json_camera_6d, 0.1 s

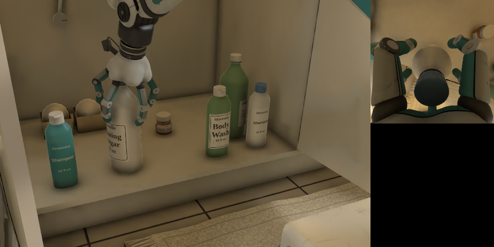R -151 -43 943, -22 76 61, 95 30 -4, 106, tips 0 -61 146, 59 -19 147, 36 49 147, -36 49 147, -58 -19 147. Camera 657, 1 -91 -42
{"arm": {"position": [-0.151, -0.043, 0.943], "rotation": [0.212, -0.573, 0.792, 0.953, 0.300, -0.038], "gripper": 0.106, "thumb": [0.000, -0.061, 0.146], "index": [0.059, -0.019, 0.147], "middle": [0.036, 0.049, 0.147], "ring": [-0.036, 0.049, 0.147], "little": [-0.058, -0.019, 0.147]}}

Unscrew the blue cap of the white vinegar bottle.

{"arm": {"position": [-0.151, -0.044, 0.944], "rotation": [0.210, -0.567, 0.797, 0.955, 0.293, -0.044], "gripper": 0.106, "thumb": [0.000, -0.062, 0.146], "index": [0.058, -0.019, 0.147], "middle": [0.036, 0.050, 0.147], "ring": [-0.036, 0.050, 0.147], "little": [-0.058, -0.019, 0.147]}}
